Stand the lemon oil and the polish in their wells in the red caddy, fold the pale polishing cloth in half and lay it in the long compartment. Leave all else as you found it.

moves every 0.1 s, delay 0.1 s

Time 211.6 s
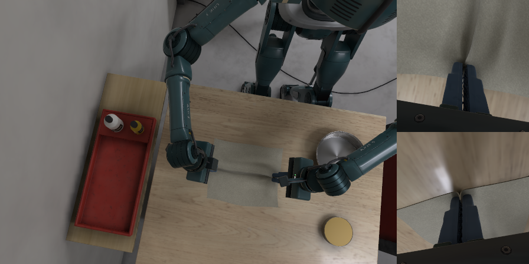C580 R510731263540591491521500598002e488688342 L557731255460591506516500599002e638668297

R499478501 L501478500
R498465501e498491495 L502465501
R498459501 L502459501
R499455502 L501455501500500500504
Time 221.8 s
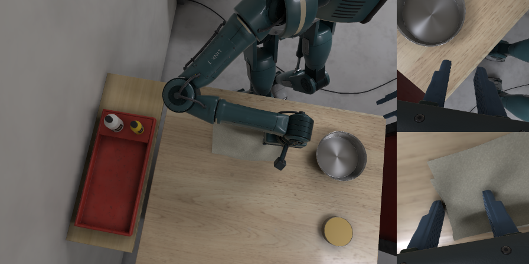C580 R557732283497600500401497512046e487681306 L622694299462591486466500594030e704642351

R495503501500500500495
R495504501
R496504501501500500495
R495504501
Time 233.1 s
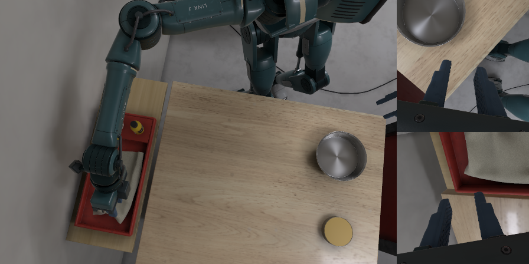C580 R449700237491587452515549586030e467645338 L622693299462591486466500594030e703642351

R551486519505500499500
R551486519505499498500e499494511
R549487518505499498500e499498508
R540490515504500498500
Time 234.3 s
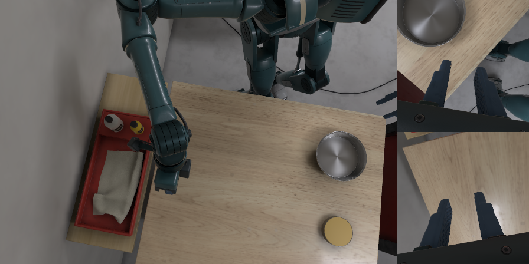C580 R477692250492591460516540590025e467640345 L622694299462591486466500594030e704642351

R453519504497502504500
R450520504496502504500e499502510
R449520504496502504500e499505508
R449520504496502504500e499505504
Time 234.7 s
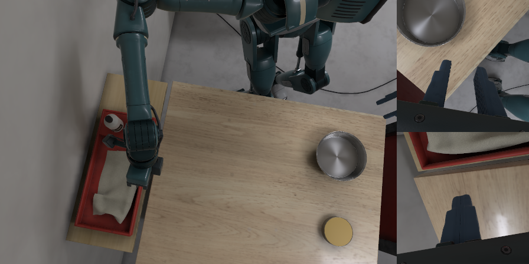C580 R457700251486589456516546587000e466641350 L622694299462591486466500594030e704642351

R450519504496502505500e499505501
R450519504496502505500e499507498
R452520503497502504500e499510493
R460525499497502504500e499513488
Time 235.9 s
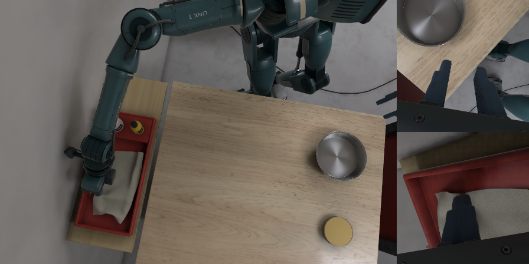C580 R422725242475583450515555582000e469653330 L622694299462591486466500594030e704642351

R496499478
R496499479
R497495480
R499480489
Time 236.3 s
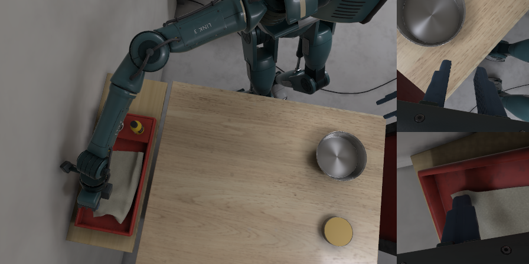C580 R420725233475583450515555582000e473656319 L622694299462591486466500594030e704642351

R500467499
R499464504
R500471503
R500484501
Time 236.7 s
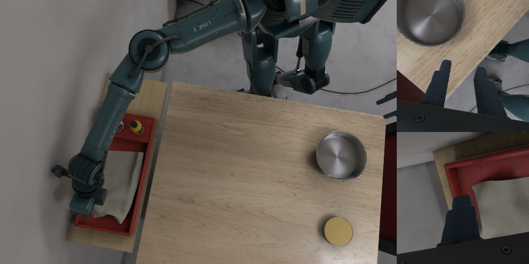C580 R420712232475583450515555582000e471654324 L622693299462591486466500594030e703642351

hold
hold
hold
R511497503501500499540
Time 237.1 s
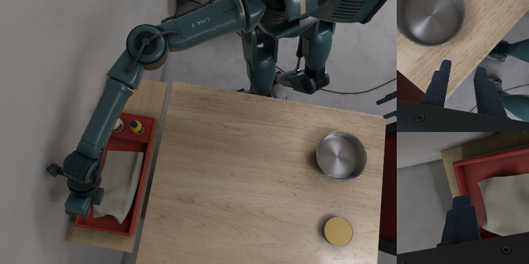C580 R420709232475583450515555582000e471654324 L622694299462591486466500594030e703642351

R524493506502499498500
R534489510502499498500e491499524
R541487513503499497500e492500525
R545486513503498496500e494500523
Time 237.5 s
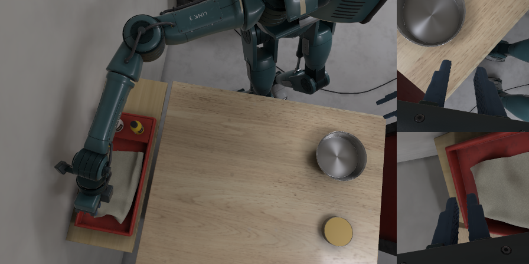C580 R432706235478585452515552584021e468653334 L622694299462591486466500594030e703642351

R546486513503498496500
R546486513504498496500
R546486513504498496500
R546487513503498496500
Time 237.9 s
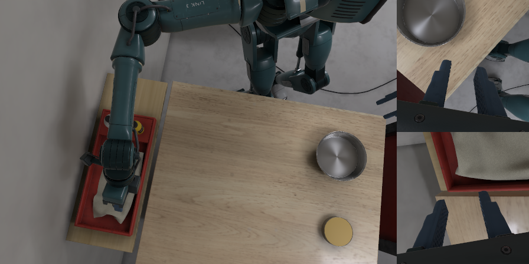C580 R452699241484588455515547587040e466651341 L622694299462591486466500594030e703642351

R546486513503498496500
R546486513504498495500e499502503
R543487513504498495500
R535490510503499497500
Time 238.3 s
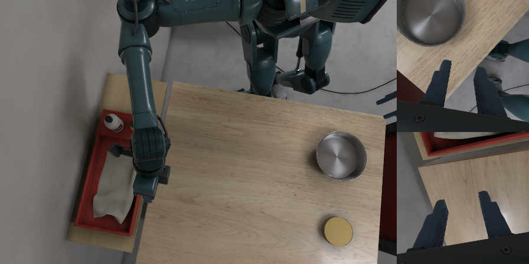C580 R472693247490591459516542589040e466651343 L622693299462591486466500594030e703641351

R525493507502499498500
R514496503
hold
hold
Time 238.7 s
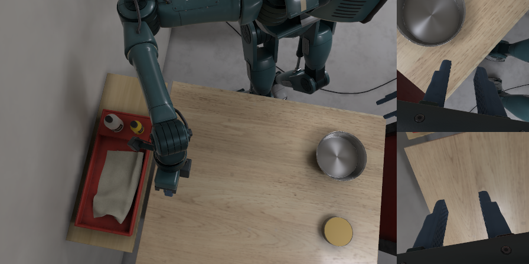C580 R481690250493592461516540590040e466651343 L622694299462591486466500594030e703641351

hold
hold
hold
hold
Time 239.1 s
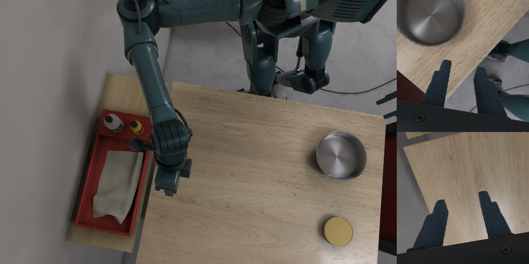C580 R481690250493592461516540591040e466651343 L622694299462591486466500594030e704641351

hold
hold
hold
hold
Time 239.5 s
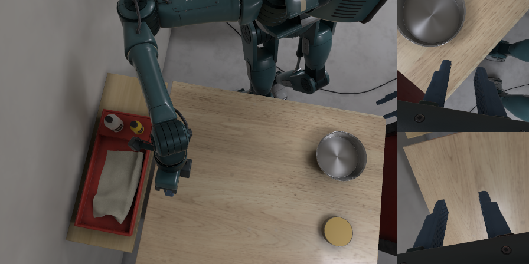C580 R481690250493592461516540591040e466651342 L622694299462591486466500594030e704641351

done
